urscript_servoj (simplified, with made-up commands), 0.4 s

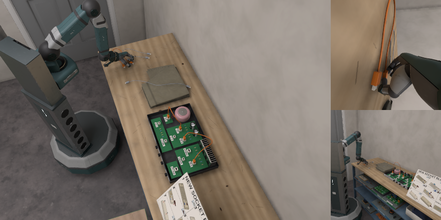R joints 28 53 133 -64 -61, 469 -242 2, 22 -71 -67, 96 29 1, 7, tips 17 31 107, 18 62 108, 6 44 74. Torso joints 650. Base. Camera -529 -1149 1410, 47 30 -83, 54 -84 0
servoj([0.4866, 0.9216, 2.3257, -1.1182, -1.0705])
rq_move(237)
set_thumb([0.017, 0.031, 0.107])
set_index([0.018, 0.062, 0.108])
set_middle([0.006, 0.044, 0.074])
set_torso([0.650])
set_base([0.000, 0.000, 0.0000])

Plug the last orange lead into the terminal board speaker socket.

servoj([0.4875, 0.8684, 2.3385, -1.0451, -1.0348])
rq_move(255)
set_thumb([0.019, 0.047, 0.098])
set_index([0.021, 0.046, 0.099])
set_middle([0.006, 0.044, 0.072])
set_base([0.000, 0.000, 0.0001])
